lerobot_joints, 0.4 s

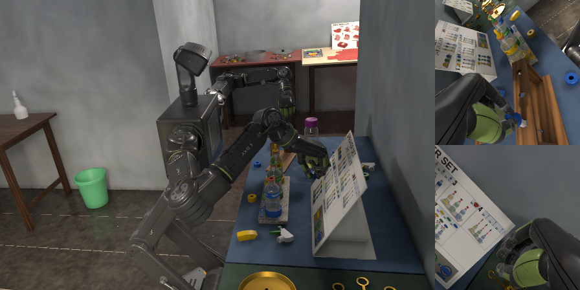R joints 83 73 -53 121 79 -81 34, 449 -288 1113, 10 2 -99, 97 21 10, 4, tips 15 37 125, 24 56 125, 6 56 125, -10 40 66, -21 40 60. L joints 54 91 -49 94 127 -90 -81, 342 433 1001, 1 0 -100, -6 100 0, 0, tips 14 -38 124, 16 -56 125, 6 -44 67, -9 -40 59, -21 -40 53. Torso joints 406. Base. Camera 408 -1219 1642, -22 89 -41, 98 19 -11
{"right_j1.pos": 82.7, "right_j2.pos": 73.0, "right_j3.pos": -53.5, "right_j4.pos": 121.0, "right_j5.pos": 78.6, "right_j6.pos": -81.1, "right_j7.pos": 34.2, "right_grip.pos": 4, "right_thumb_x.pos": 15.3, "right_thumb_y.pos": 37.5, "right_thumb_z.pos": 124.8, "right_index_x.pos": 24.2, "right_index_y.pos": 56.5, "right_index_z.pos": 125.2, "right_middle_x.pos": 6.2, "right_middle_y.pos": 55.9, "right_middle_z.pos": 125.1, "right_ring_x.pos": -9.7, "right_ring_y.pos": 40.3, "right_ring_z.pos": 65.8, "right_little_x.pos": -21.3, "right_little_y.pos": 39.5, "right_little_z.pos": 59.7, "left_j1.pos": 54.4, "left_j2.pos": 90.9, "left_j3.pos": -48.8, "left_j4.pos": 94.4, "left_j5.pos": 127.4, "left_j6.pos": -89.8, "left_j7.pos": -81.3, "left_grip.pos": 0, "left_thumb_x.pos": 14.4, "left_thumb_y.pos": -37.9, "left_thumb_z.pos": 124.1, "left_index_x.pos": 16.1, "left_index_y.pos": -55.9, "left_index_z.pos": 125.3, "left_middle_x.pos": 6.3, "left_middle_y.pos": -44.0, "left_middle_z.pos": 67.2, "left_ring_x.pos": -9.4, "left_ring_y.pos": -40.1, "left_ring_z.pos": 58.5, "left_little_x.pos": -21.1, "left_little_y.pos": -39.8, "left_little_z.pos": 53.1, "t1.pos": 406.0, "forward.pos": 0.0, "left.pos": 0.0, "turn_left.pos": 0.0}

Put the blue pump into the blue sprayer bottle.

{"right_j1.pos": 82.7, "right_j2.pos": 73.0, "right_j3.pos": -53.5, "right_j4.pos": 121.0, "right_j5.pos": 78.6, "right_j6.pos": -81.1, "right_j7.pos": 34.2, "right_grip.pos": 4, "right_thumb_x.pos": 15.2, "right_thumb_y.pos": 37.7, "right_thumb_z.pos": 124.8, "right_index_x.pos": 24.2, "right_index_y.pos": 56.3, "right_index_z.pos": 125.1, "right_middle_x.pos": 6.5, "right_middle_y.pos": 55.5, "right_middle_z.pos": 125.7, "right_ring_x.pos": -9.7, "right_ring_y.pos": 40.3, "right_ring_z.pos": 65.4, "right_little_x.pos": -21.1, "right_little_y.pos": 39.5, "right_little_z.pos": 59.7, "left_j1.pos": 54.9, "left_j2.pos": 90.6, "left_j3.pos": -48.2, "left_j4.pos": 94.3, "left_j5.pos": 127.3, "left_j6.pos": -90.8, "left_j7.pos": -80.5, "left_grip.pos": 0, "left_thumb_x.pos": 17.4, "left_thumb_y.pos": -50.9, "left_thumb_z.pos": 119.1, "left_index_x.pos": 18.1, "left_index_y.pos": -43.1, "left_index_z.pos": 120.6, "left_middle_x.pos": 6.3, "left_middle_y.pos": -44.1, "left_middle_z.pos": 63.1, "left_ring_x.pos": -10.4, "left_ring_y.pos": -41.6, "left_ring_z.pos": 56.5, "left_little_x.pos": -21.1, "left_little_y.pos": -40.8, "left_little_z.pos": 51.1, "t1.pos": 406.0, "forward.pos": 0.0, "left.pos": 0.0, "turn_left.pos": 0.0}
